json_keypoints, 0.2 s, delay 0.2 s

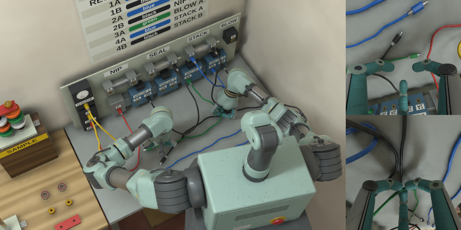R 540 -93 23, -4 22 -98, -93 34 12, 6, tips 0 -10 132, 11 6 134, -8 5 133. L 440 194 84, 17 5 -98, -41 91 -2, 42, tips 0 29 132, 25 -14 133, -25 -14 132. Base. Camera -428 312 1761, 50 -10 -86, -21 -98 -1
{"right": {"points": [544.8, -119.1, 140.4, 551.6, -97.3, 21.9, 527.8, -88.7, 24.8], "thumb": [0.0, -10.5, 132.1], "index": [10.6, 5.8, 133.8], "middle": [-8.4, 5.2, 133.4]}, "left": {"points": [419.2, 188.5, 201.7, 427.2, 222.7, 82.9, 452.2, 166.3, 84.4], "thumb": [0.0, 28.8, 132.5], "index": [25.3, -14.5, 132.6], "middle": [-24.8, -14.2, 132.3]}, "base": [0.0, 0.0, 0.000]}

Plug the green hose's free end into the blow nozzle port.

{"right": {"points": [545.6, -136.7, 142.5, 549.8, -114.0, 24.4, 531.1, -107.3, 26.7], "thumb": [0.0, -4.0, 128.5], "index": [-0.1, 0.2, 126.1], "middle": [2.3, -1.1, 125.4]}, "left": {"points": [428.4, 202.2, 178.5, 428.7, 233.5, 58.6, 462.9, 181.8, 61.2], "index": [26.1, -15.2, 132.0], "middle": [-24.6, -14.2, 132.4]}, "base": [-0.1, -0.1, 0.000]}
